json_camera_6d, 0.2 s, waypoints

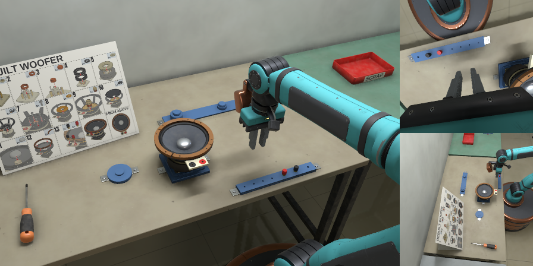R 160 28 1154, -4 75 66, -92 23 -32, 21. Camera 901, 3 -75 -66
{"arm": {"position": [0.160, 0.028, 1.154], "rotation": [0.392, 0.617, -0.683, -0.919, 0.228, -0.321], "gripper": 0.021}}

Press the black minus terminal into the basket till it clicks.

{"arm": {"position": [0.247, 0.047, 1.173], "rotation": [0.398, 0.614, -0.682, -0.917, 0.244, -0.315], "gripper": 0.024}}
